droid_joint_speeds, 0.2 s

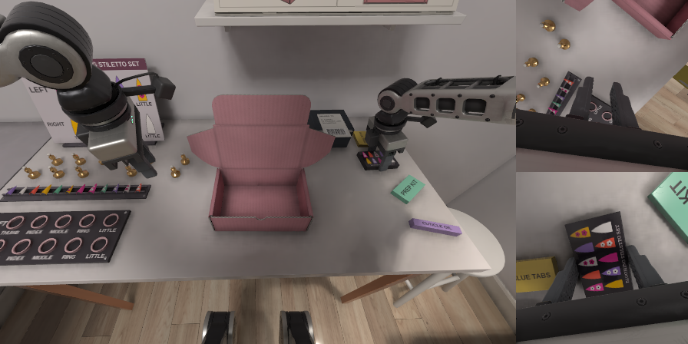R joints 93 41 -120 70 89 -70 116, 536 -362 16, 2 -24 -97, -100 -8 0, 64. L joints 119 57 -114 128 96 -79 -1, 369 207 172, 14 0 -99, -93 -35 -13, 24. Torso joints 383. Base. Head 0 50. Camera 117 0 452, 64 0 -77, 0 -100 0

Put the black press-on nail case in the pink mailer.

[0.06, 0.03, 0.02, 0.05, 0.00, -0.07, 0.00, 0.45, 0.00, 0.00, 0.00, 0.00, 0.00, 0.00, 0.00, 0.78, 0.000, 0.000, 0.000, 0.00, 0.00, 0.00]
